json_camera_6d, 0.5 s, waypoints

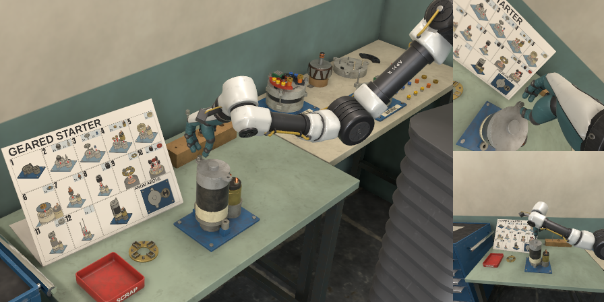R -65 -4 1594, -6 83 56, -71 -42 56, 18, tips 15 30 125, 24 63 125, 6 64 125, -10 40 66, -21 39 60. Base. Camera 1107, 5 -83 -56
{"arm": {"position": [-0.065, -0.004, 1.594], "rotation": [-0.698, 0.367, -0.615, -0.714, -0.422, 0.558], "gripper": 0.018, "thumb": [0.015, 0.030, 0.125], "index": [0.024, 0.063, 0.125], "middle": [0.006, 0.064, 0.125], "ring": [-0.010, 0.040, 0.066], "little": [-0.021, 0.039, 0.060]}, "base": [0.000, 0.000, 0.000]}

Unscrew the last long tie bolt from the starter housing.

{"arm": {"position": [-0.066, 0.010, 1.606], "rotation": [-0.651, 0.395, -0.648, -0.758, -0.392, 0.522], "gripper": 0.018, "thumb": [0.015, 0.030, 0.125], "index": [0.024, 0.063, 0.125], "middle": [0.006, 0.064, 0.125], "ring": [-0.010, 0.040, 0.066], "little": [-0.021, 0.039, 0.060]}, "base": [0.000, 0.000, 0.000]}
